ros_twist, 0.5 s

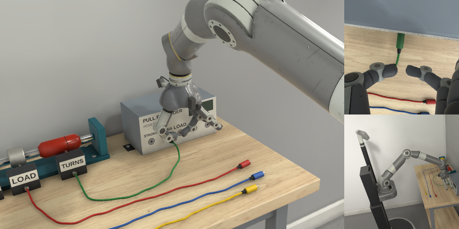R 750 -45 69, 12 -2 -99, -9 -100 1, 15, tips 0 -20 158, 30 118 163, 0 18 160, -30 121 161. Camera -81 598 624, 73 -54 -42, -62 -78 -5

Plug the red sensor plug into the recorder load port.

twist: {linear: {x: -0.138, y: -0.060, z: 0.025}, angular: {x: -0.28, y: -0.43, z: 0.79}}
gripper: {position: 0.015}
thumb: {thumb_x: 0.000, thumb_y: 0.000, thumb_z: 0.000}
index: {index_x: 0.000, index_y: -0.003, index_z: 0.002}
middle: {middle_x: 0.000, middle_y: 0.000, middle_z: 0.000}
ring: {ring_x: 0.000, ring_y: -0.002, ring_z: 0.002}
